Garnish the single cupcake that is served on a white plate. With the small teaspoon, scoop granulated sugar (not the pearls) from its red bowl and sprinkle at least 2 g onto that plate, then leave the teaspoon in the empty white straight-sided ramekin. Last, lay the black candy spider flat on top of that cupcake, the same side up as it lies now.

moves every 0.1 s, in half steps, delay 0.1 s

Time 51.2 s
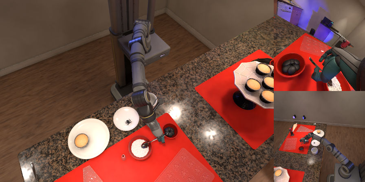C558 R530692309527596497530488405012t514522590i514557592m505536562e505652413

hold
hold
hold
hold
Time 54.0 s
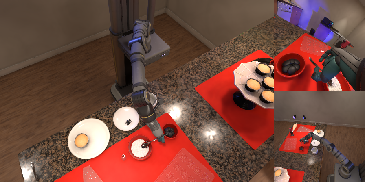C558 R530692309527596497530488405012t514522590i514557592m505536562e505652413

hold
hold
hold
hold
hold
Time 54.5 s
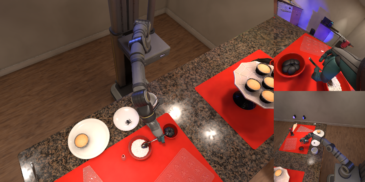C558 R530692309527596497530488405012t514522590i514557592m505536562e505652413

hold
hold
hold
hold
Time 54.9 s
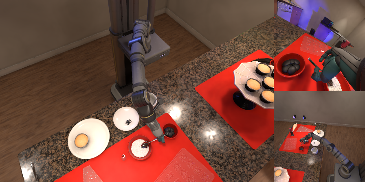C558 R530692309527596497530488405012t514522590i514557592m505536562e505652413

hold
hold
hold
hold
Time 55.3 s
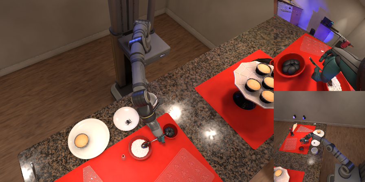C558 R530692309527596497530488405012t514522590i514557592m505536562e505652413

hold
hold
hold
hold
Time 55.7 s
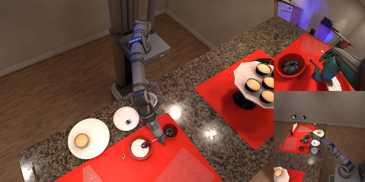C558 R530692309527596497530488405012t514522590i514557592m505536562e505652413

hold
hold
hold
hold
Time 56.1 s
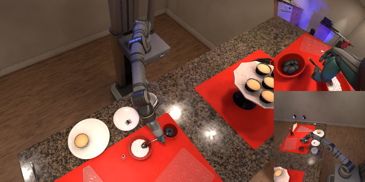C558 R530692309527596497530488405012t514522590i514557592m505536562e505652413

hold
hold
hold
hold
hold
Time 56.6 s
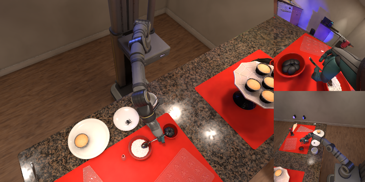C558 R530692309527596497530488405012t514522590i514557592m505536562e505652413

hold
hold
hold
hold
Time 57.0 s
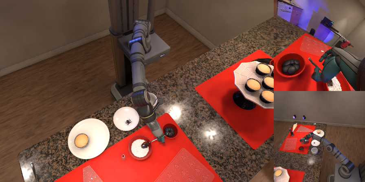C558 R530692309527596497530488405012t514522590i514557592m505536562e505652413

hold
hold
hold
hold
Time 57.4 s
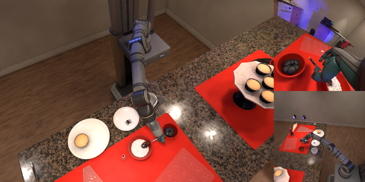C558 R530692309527596496530488405012t514522590i514557592m505536562e505652413

hold
hold
hold
hold
hold
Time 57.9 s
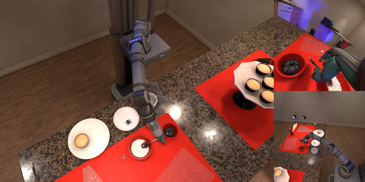C558 R530692309527596497530488405012t514522590i514557592m505536562e505652413

R502504499
R501510497
R502514496498500501500
R502518496499500503500
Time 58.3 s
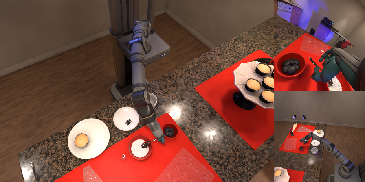C558 R530693309527596497530488405012t514522590i514557592m505536562e505653412

R502518496
R501516497499500503500
hold
hold
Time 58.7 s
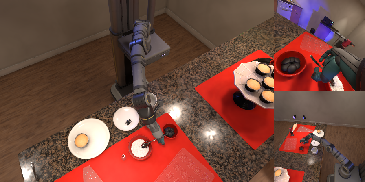C558 R531696308526597496530488405012t514522590i514557592m505536562e506654412

R500502500
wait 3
Rt500503500i500497499
Rt501505500i501494499
Ri501495500
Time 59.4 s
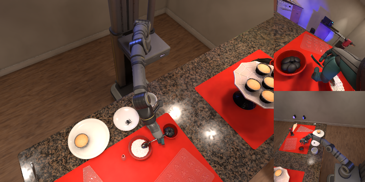C558 R531696308525597496530488405011t514522590i514557592m505536562e506654412

Rt500503500i500495500
Ri501495500
Rt500501500i501495500
Rt500502500i501495500
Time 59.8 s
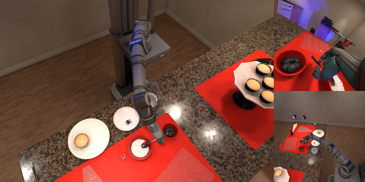C558 R531696308525597496530488405004t515527590i515551592m505536562e506654412

Rt500502500i500495500
Rt500503500i500495500
Rt500500499i500499499
Rt501507496i502493495m500500499
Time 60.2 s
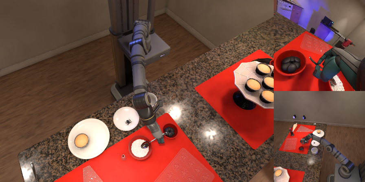C558 R531696308525597496530488405000t515529591i516545592m505536562e506654412

Rt502515491i503487489m500500497
Rt503519488i504483486
Rt502516490i503482485m500500497
Rt502514493i504481484m500500497
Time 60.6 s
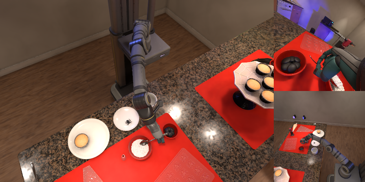C558 R531696308525597496530488405000t515534587i516544592m505536560e506654412

hold
Ri504482485m500500497
hold
hold
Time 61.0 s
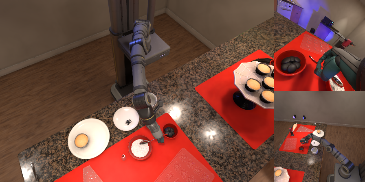C558 R531696308525597496530488405000t515534588i516543591m505536557e506654412

R501488502m500500498
R501476504497500499500
R502454511493500500500
R508438519490498500500m500501498
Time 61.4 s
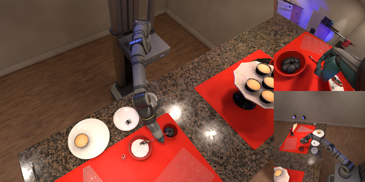C558 R531695308525597496530488405000t515534588i516543591m505536555e506653412

R528438541485496503500
R552452569482492505500
R573472593480490506500
R586486608480488509500
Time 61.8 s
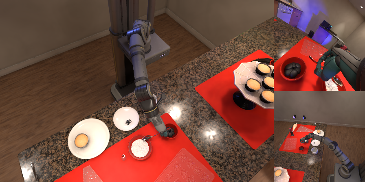C558 R534686312525596489532481407000t515534588i516543591m505537553e503639419

R592496614480486509500
R596502616481486511500
R596504616480486509500
R595506614480486509500
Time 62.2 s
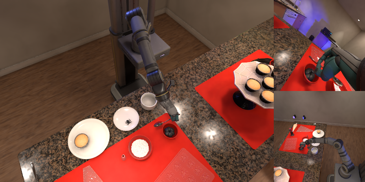C558 R548684329521595479539472412000t515533588i516543591m505537553e502623431

R590514610482486510500
R586528604484488509500
R574552590487490506500t503515492i504483484
R564574575
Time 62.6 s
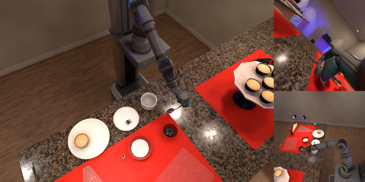C558 R562686346518594470546465419000t515533588i516543591m505537553e506616441

R548588559497496502500
R539592546
R527580532
R516564520
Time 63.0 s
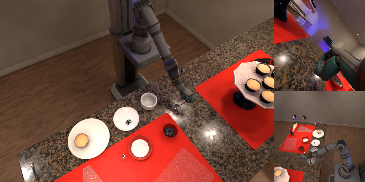C558 R571698356518593467549463421000t515533589i516542591m505537553e509616439

R508546512
R503532505
R501518502
hold
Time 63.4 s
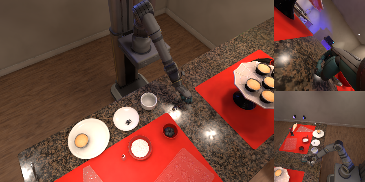C558 R573707359518593467549463421000t515533589i516542591m505537553e510619435

hold
hold
hold
hold
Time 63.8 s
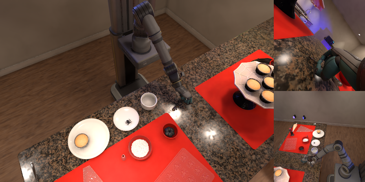C558 R573708359518593467549463421000t515533589i516542591m505537553e510620434

Rt502511494i503486488
Rt501504499i501495497
R500500500t500499500i500501500
Rt500499500
Rt500498500i500501499
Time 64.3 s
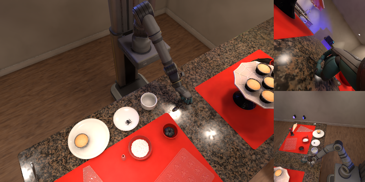C558 R573708359518593467549463421000t515533589i516544592m505537553e510620434

Rt500497500i500502500
Rt500494501i499507500m500500501
Rt499488502i498513500m500499505
Rt499491502i498510500m500500506
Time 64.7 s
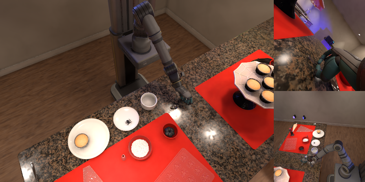C558 R573708359518593467549463421002t514528589i516548592m505537553e511620434

Rt500494502m500500505
Rt500496501m500500505
Re513496505
Rt500496500m500500503e528492510
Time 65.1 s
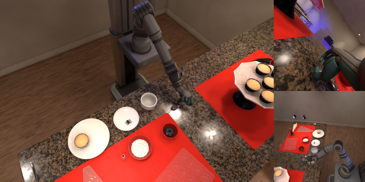C558 R573708359518593467549463421011t514523590i514556592m505537560e511620434

Re540490516
Rt500496501e546490517
Re547492519
R498502501t500496501e540492519
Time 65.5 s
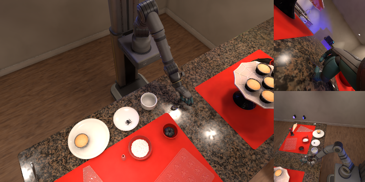C558 R573708359518593467549463421012t514522590i514556592m505537562e516618437

R498498501e527494515
R498494501t501496501e516494513
R499488498t501496501
R503480493503504505500
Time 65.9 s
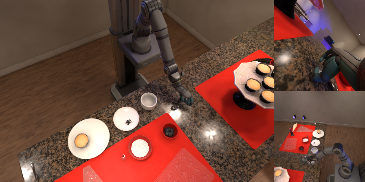C558 R573707359517593468549463421014t514520591i514557592m505537562e521617439

R506474484511510512500t500502500
R511470480516516520500t500504499
R516468477520520522500
R519464478520518522500
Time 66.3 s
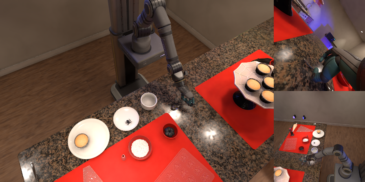C558 R574704357509596472547471417013t515521591i514557592m505537562e524616442

R520464479517516518500
R516466484512512514500
R510476490
hold
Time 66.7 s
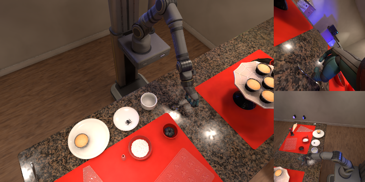C558 R576699354498598481542484411012t515522590i514557592m505537562e539618448

hold
hold
hold
hold
hold
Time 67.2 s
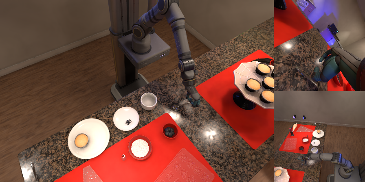C558 R576698354497598481541485410012t515522590i514557592m505537562e542618450

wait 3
R495508503506502501500
R492516510511502505500
R489530522521504510500
R486540529529506514500
R488544528526506514500
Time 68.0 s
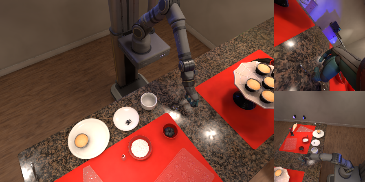C558 R575701356494599488540492409012t515522590i514557592m505537562e543619450

R490544521518504509500
R493540512511502505500
R496532505
R498522501
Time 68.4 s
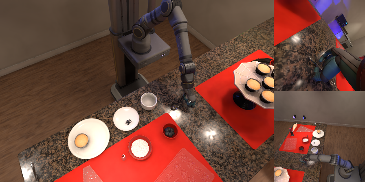C558 R574708360488599499538503408012t515522590i514557592m505537562e546621449

hold
hold
hold
Rt500504500i501496500
hold
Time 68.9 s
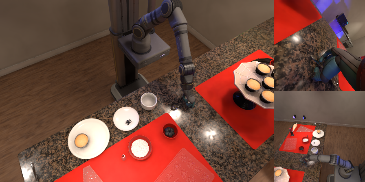C558 R574710360488599499538503408012t515522590i514556591m505537562e546622448

Ri501496500
Rt500502500i500496501
Rt500502500i500496501
Rt500502500i500496501
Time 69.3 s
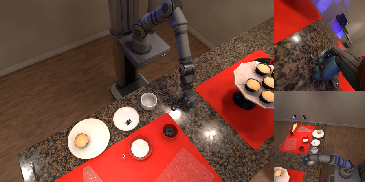C558 R574710360488599499538503408005t515526590i515552591m505537562e546622448

Rt499503500i500496500
Ri500495500
Rt500503500
Rt500504500i500496500
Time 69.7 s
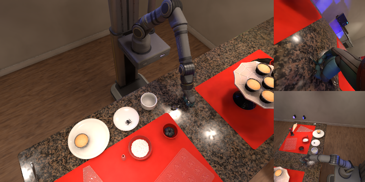C558 R574710360488599499538503408001t514529591i515547591m505537562e546622448

Rt501503499i501497499
Rt501510494i502491494m500500498
Rt503517488i504484488m500500497
hold
Rt502512493i503487491m500500497
Rt502509496i502489494
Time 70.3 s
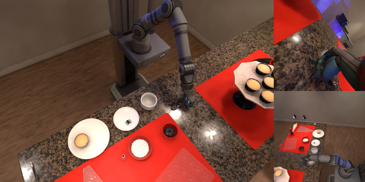C558 R574710360488599499538504408000t514532589i516546591m505537560e546622448

Rt502506497i502492495m500500497
Rt501503499i501494497
Rt501500500i500497498m500500499
Rt500499501i499498499m500500501
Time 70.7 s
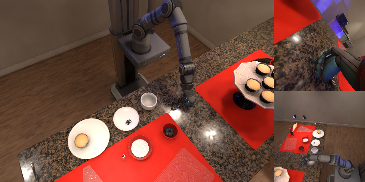C558 R573710360488599499538504408000t515531589i517545591m505537556e546622448

hold
R499498498t501501500m500500502
R499492498t500503500i500498500m500500502
R498480497
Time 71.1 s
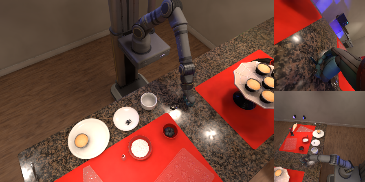C558 R574710360488599499538504408000t515530590i516545590m505537558e546622448

R495466496497500499500i500497499
R493450493493500497500
R489436491492500496500t501503498i501496498
R487436492491500494500t501504498i501496498
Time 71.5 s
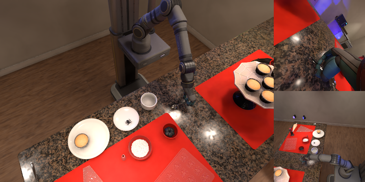C558 R573705359489599497538502408000t514531591i516545591m505537559e545621449

R487444492492500496500
R491462494t501506497i501495498
hold
R498490497
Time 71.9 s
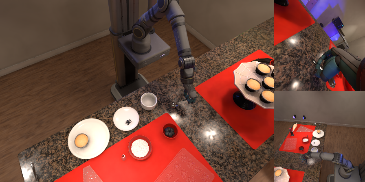C558 R571696358491599494539497408000t515530591i517544591m505537559e541617452

Rt500505498i500497498m500500499
hold
hold
R493490493495502493500
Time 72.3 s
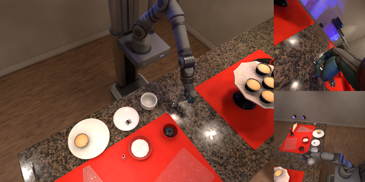C558 R571696358491599493538497408000t515531591i516544591m505537558e541617452

R488478486491502487500t501504498m500500501
R477460474486504476500
R468446464483504468500
R457436454480506460500
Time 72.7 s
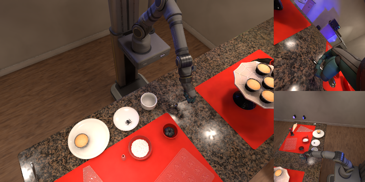C558 R570692356499599489537490408000t515531591i516544591m505537559e538616452

R448430446479506459500
R439430433481508458500i500497499e405490471
R431434421483506458500e411502462
R421442406486506459500e419516449
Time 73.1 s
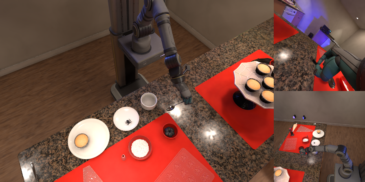C558 R563682347520596479530473408000t515531591i516544591m505537559e524612449

R412448396491504458500e428530438
R406456387496504459500
R403464382503502459500
R403474380511502459500
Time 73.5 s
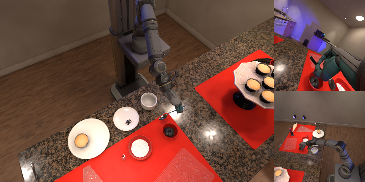C558 R550674331540588474520464409000t515531591i516544592m505537559e513616440

R404486381517502462500
R411504391523502463500
R423524405525502466500
R443538430524500471500
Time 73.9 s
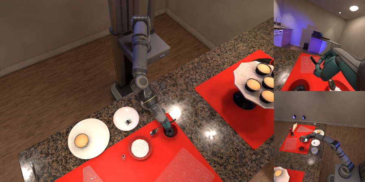C558 R536672313557580482512469406000t515531591i516544592m505537559e508630425

R462544456520500479500
R480532478513500487500
R493518490t500504498i501496498
hold
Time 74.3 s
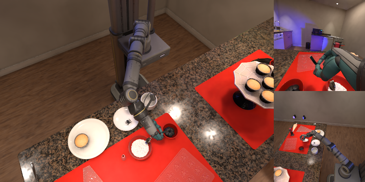C558 R530678306566574490510478403000t515531591i516544592m505537559e504650413

hold
hold
hold
Rt500505497i500495497m500500499
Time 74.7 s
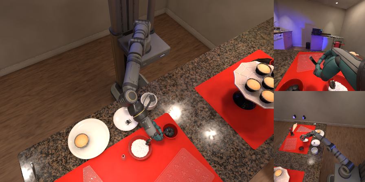C558 R530678305567574490509479403000t515531591i516544592m505537559e504653412

hold
Rt500507497i501494497
R501498502
Rt501508496i502493496m500500498
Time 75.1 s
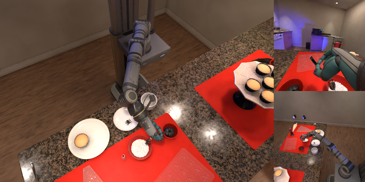C558 R530678305567574490509479403000t515531590i516544592m506537558e504653412

hold
Rt501509495i501491494
Ri497493496m500500499
Rt501505498i497496498
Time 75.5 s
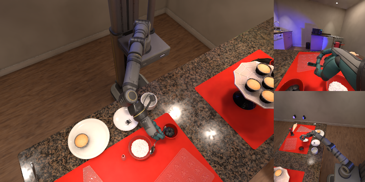C558 R530678305567574490509479403000t514533590i519542591m506537556e504652413

Rt502503499i499497498
R500500500502502499500t501504499i499497498
R502498499504504499500i501496497
R503496501507508500500t502505498i501495497
